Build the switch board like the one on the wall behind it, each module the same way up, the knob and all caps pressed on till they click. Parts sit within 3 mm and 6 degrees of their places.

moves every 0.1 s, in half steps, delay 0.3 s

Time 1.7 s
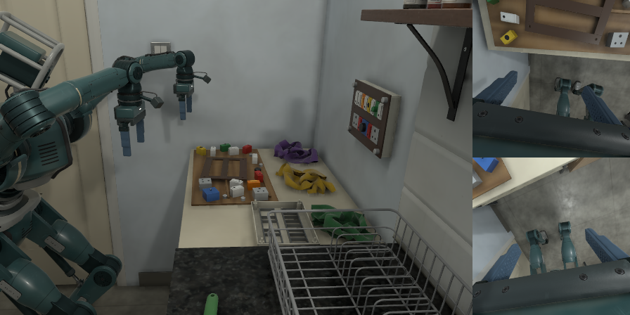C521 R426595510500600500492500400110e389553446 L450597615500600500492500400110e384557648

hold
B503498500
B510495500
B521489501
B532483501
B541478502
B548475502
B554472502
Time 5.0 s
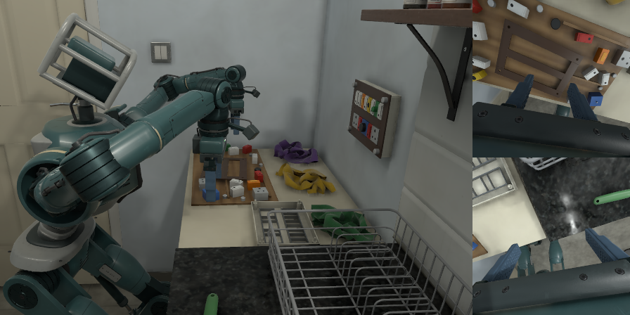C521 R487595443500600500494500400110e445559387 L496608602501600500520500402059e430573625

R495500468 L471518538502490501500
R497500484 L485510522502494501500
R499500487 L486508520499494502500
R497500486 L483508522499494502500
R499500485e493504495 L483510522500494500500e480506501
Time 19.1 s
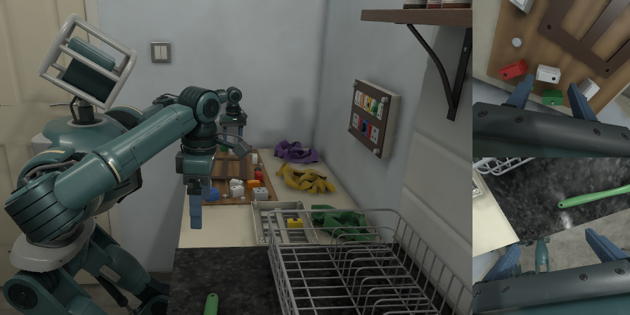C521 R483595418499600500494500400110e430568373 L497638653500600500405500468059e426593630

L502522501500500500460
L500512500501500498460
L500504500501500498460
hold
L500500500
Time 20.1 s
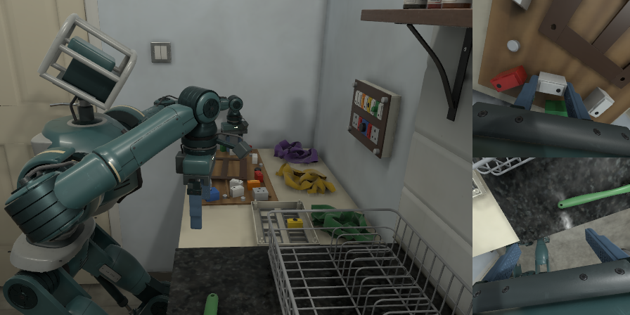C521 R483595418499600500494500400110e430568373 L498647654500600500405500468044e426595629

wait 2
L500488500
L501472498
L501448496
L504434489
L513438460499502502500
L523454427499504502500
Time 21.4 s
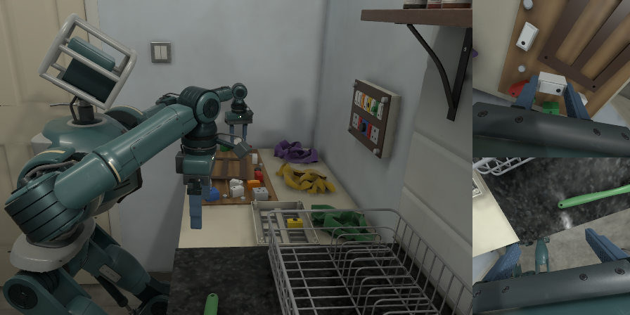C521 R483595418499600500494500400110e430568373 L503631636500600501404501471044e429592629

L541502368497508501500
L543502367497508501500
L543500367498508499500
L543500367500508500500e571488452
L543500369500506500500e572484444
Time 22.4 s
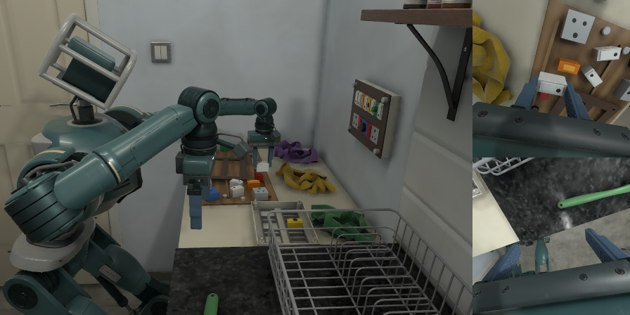C521 R483595418499600500494500400110e430568373 L525630566499600500401499484044e461588610

L543500367500508500500e555488386
L543500369500506500500e548492377
L540500370501508498500e538494371
L537502384499508497500e525496377
L533506399499506497500
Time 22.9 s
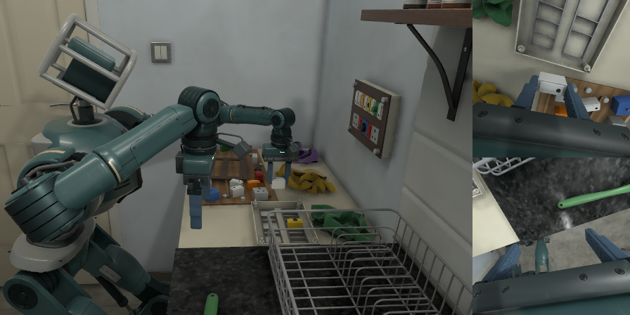C521 R483595418499600500494500400110e430568373 L536631531499600500400499491044e479586584

L525518428
L516526452500502500500
L508526478500502500500
L504522491
L503514499
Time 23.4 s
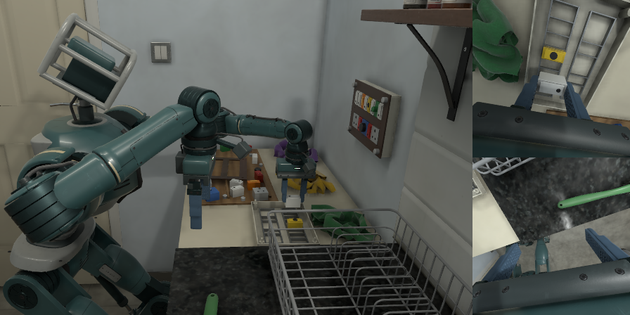C521 R483595418499600500494500400110e430568373 L544633505500600500400500496044e484586553

hold
hold
hold
hold
hold
hold
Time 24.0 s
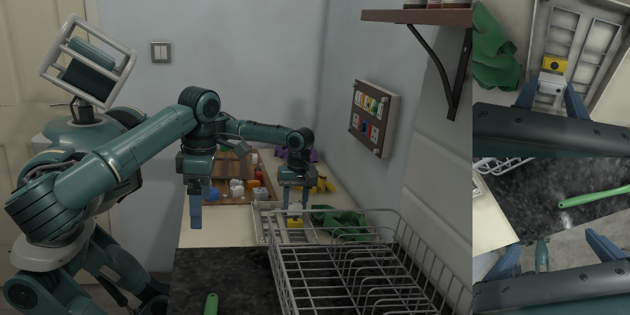C521 R483595418499600500494500400110e430568373 L544637503500600500400500497044e484589548

L499498502
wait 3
L500514500
L500528500
L499542502
L499544502
L500538500
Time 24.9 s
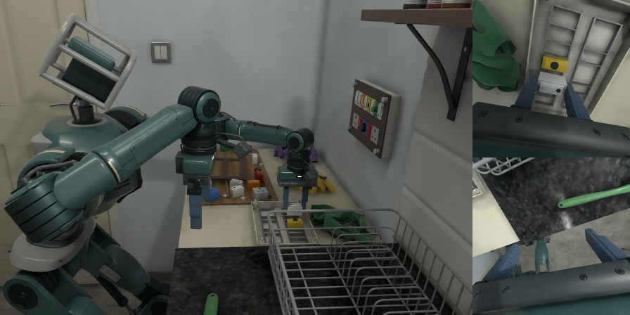C521 R483595418499600500494500400110e430568373 L544639503500600500400500497044e485589548

L500526500
L500512500
L500504500
hold
hold
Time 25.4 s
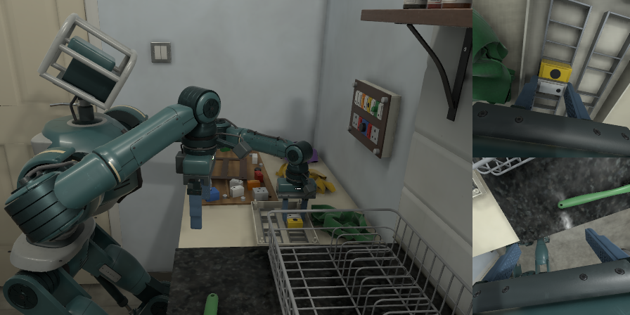C521 R483595418499600500494500400110e430568373 L544647503500600500400500497044e485594549

L500502500500500500511
hold
hold
hold
L500494500
L500482500
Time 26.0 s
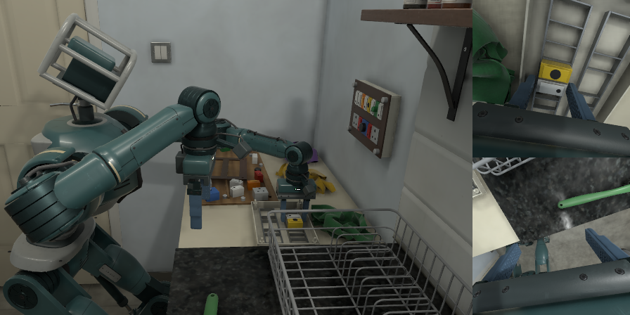C521 R483595418499600500494500400110e430568373 L544648503500600500400500496055e485595549

L499462502
L498442506500498500500
L489438524500492500504e497462535
L473450554500484500500
L458470589500474500500
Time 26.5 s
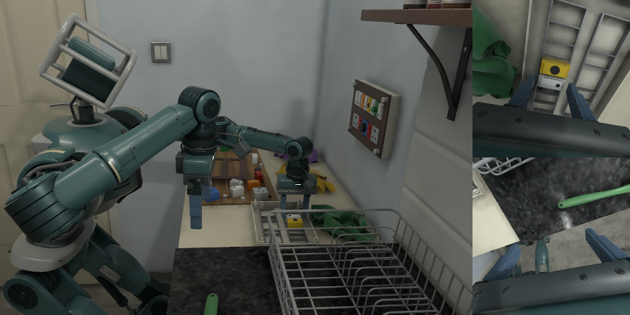C521 R483595418499600500494500400110e430568373 L544642504500600500400500496055e485593550

L446486610500466500500
L440498621500462500500e461500644
L438502626499462502500e450500635
L437502628499462502500
L438500626501462503500
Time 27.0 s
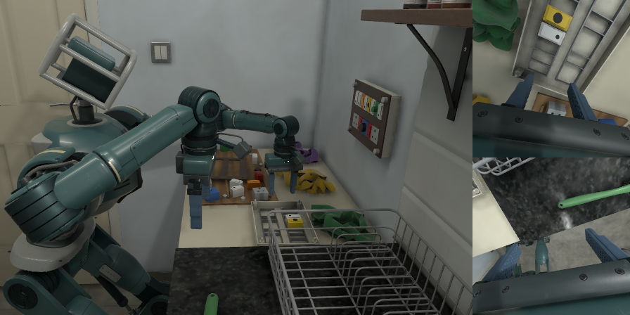C521 R483595418499600500494500400110e430568373 L535633523501600500403501476059e482587572

L438500626501462503500
L438500626499462502500
L438500626500462500500
L438500626502462501500e403504577
L438502626501462503500e401502565
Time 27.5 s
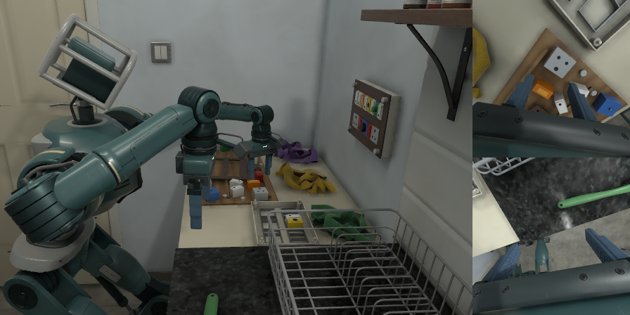C521 R483595418499600500494500400110e430568373 L519633556500600500417500444059e466589605

L439500624499462502500
L439500624499464502500
L439500624502464501500
L438500626502462501500
L438500626502462501500
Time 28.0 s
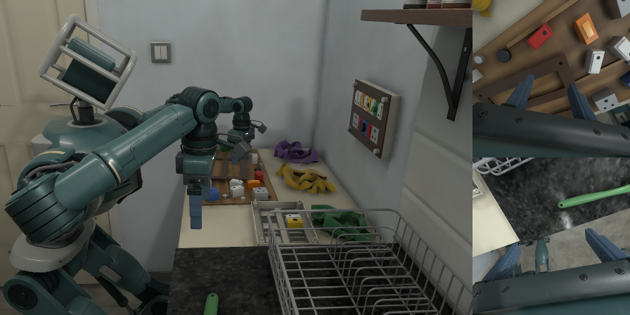C521 R483595418499600500494500400110e430569373 L503633589500600500441500419059e440591624

L439500624500462500500
L439500624500462500500
L440500621502464501500
L441500617502466501500
L450504601501470503500
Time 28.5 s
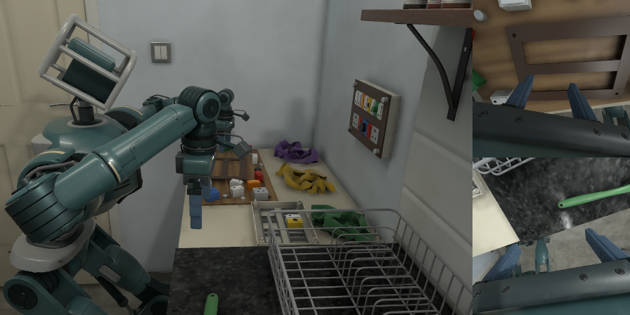C521 R483595418499600500494500400110e430569373 L487633623501600499472500404059e415595631

L462510578502476501500
L477516549502486501500
L489520524500494500500
L497516507500498500500
hold
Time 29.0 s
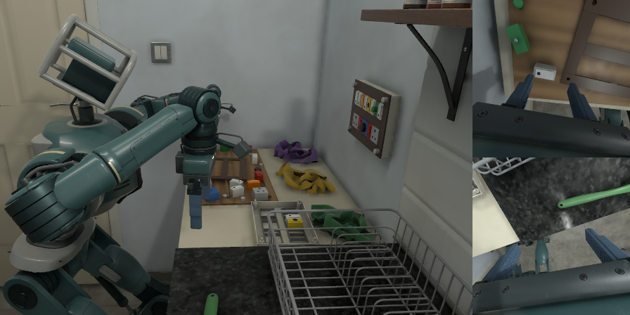C521 R483595418499600500494500400110e430569373 L474635649500600500498500400059e403596632

hold
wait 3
L504510501
L506520502500498500500
L506534502
L504542501
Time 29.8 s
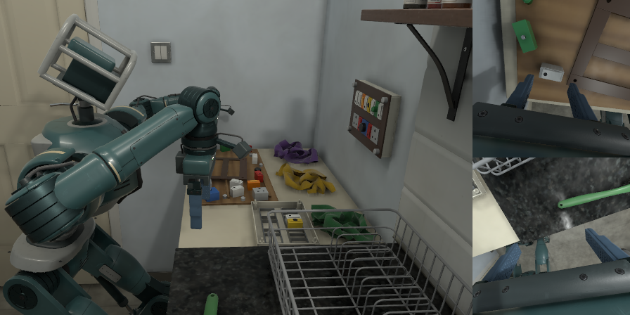C521 R483595418499600500494500400110e430569373 L474637650500600500500500400059e402596632

L502536501
L500522500
hold
hold
hold
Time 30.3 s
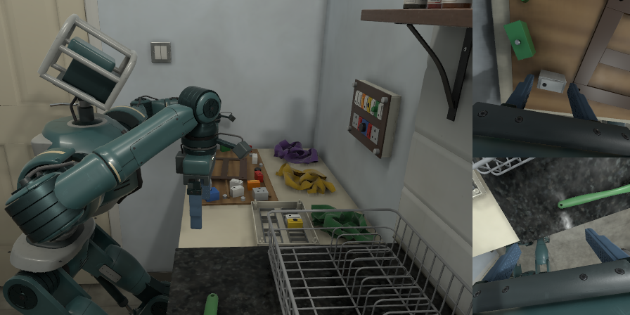C521 R483595418499600500494500400110e430569373 L475645651500600500501500400059e402596632

L502500501500500500460
L502502501500500500460
L500502500500500500460
L500500500500500500460
L500500500500500500490
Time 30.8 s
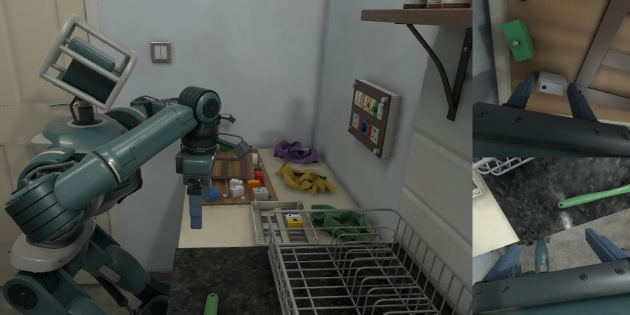C521 R483595418499600500494500400110e430569373 L475646651500600500501500400053e402596632

L500500500500500500490
L500500500500500500490
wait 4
L500488500
L500474500
L501452498
L505436491500498500500
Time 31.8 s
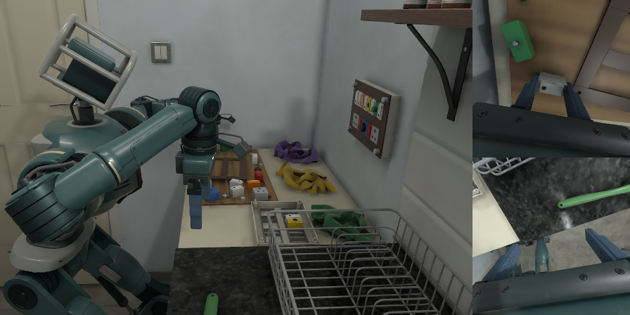C521 R483595418499600500494500400110e430569373 L475647651500600500501500400044e402596632

L516438468500490500500
L531452441500480500500
L548472411500470500500
L558488391500462500500
L563498383500460500500
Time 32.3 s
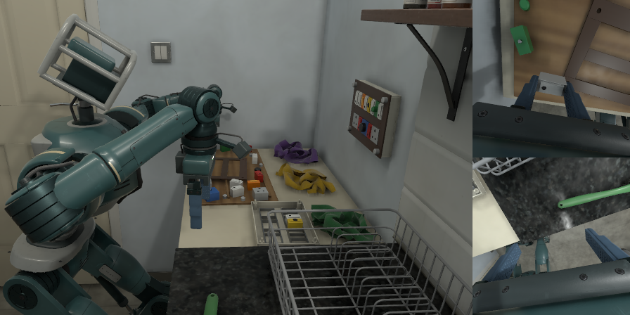C521 R483595418499600500494500400110e430569373 L477633646500600500506500400044e404595632

L562500380500460500500
Re500498500 L564502379500458500500e577486488
L564502379498458499500
L564498381498458499500
L562502380498458499500
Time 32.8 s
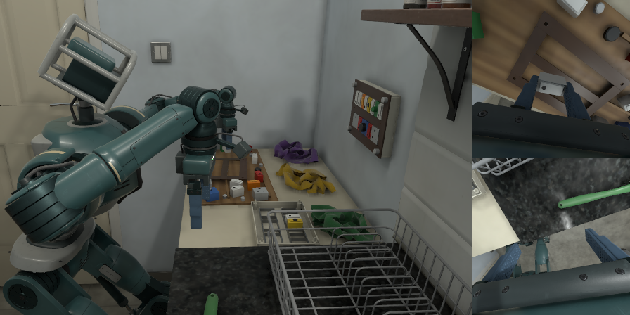C521 R483595418499600500494500400110e430569373 L492631617500600501538501408044e418594631

L562500380500458500500
L562500380500458500500
L564500379501458498500e592484443
L564500381501458498500
L562498380501458498500
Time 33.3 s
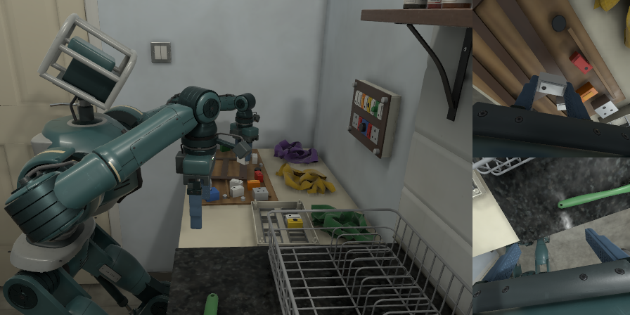C521 R483595418499600500494500400110e430568373 L508631585499600500570501428044e442591624

L562500380498458499500
L564500381498458499500
L564500381501458498500e571490396
L562500380501460498500e564484385
L561500382501460498500
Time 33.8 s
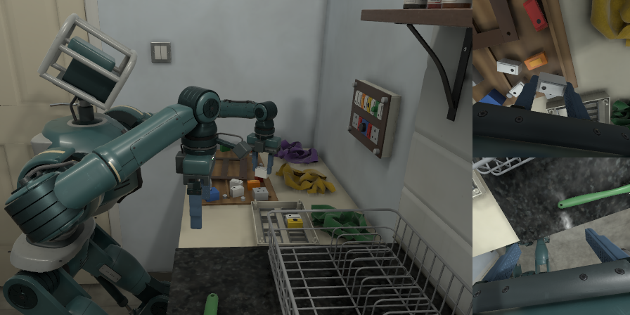C521 R483595418499600500494500400110e430568373 L525631554499600500591501460044e466587604

L556504395499464497500
L548508411499470497500
L534518438501478498500
L524526460501484498500
L513526481
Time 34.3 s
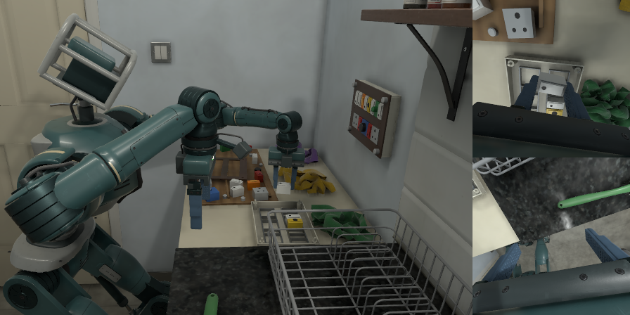C521 R483595418499600500494500400110e430568373 L540631523499600500600501493044e482585574

L505520493
L502512501
hold
hold
hold
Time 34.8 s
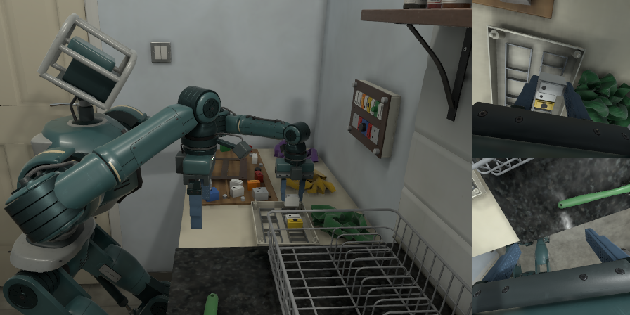C521 R483595418499600500494500400110e430568373 L544637515500600500600500503044e484588561

hold
L498512499500498500500
L498528499
L499542502
L500544500
L500536500
L500526500
